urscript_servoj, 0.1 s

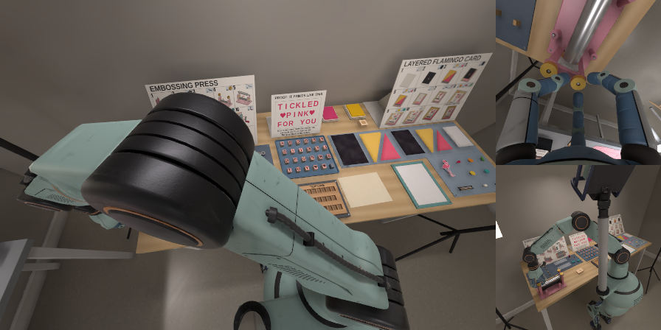R joints -68 39 84 -9 55 -105, 199 532 140, -1 0 -100, -100 4 1, 31, tips 0 -24 147, 21 12 147, -21 12 146. Torso joints 267. Base. Camera 37 201 694, 47 -7 -88, -14 -99 0
servoj([-1.1884, 0.6723, 1.4661, -0.1564, 0.9606, -1.8242])
rq_move(199)
set_thumb([0.000, -0.024, 0.147])
set_index([0.021, 0.012, 0.147])
set_middle([-0.021, 0.012, 0.146])
set_torso([0.267])
set_base([0.000, 0.000, 0.0000])

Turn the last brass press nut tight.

servoj([-1.1868, 0.6750, 1.4767, -0.1577, 0.9416, -2.2771])
rq_move(198)
set_base([0.000, 0.000, -0.0001])
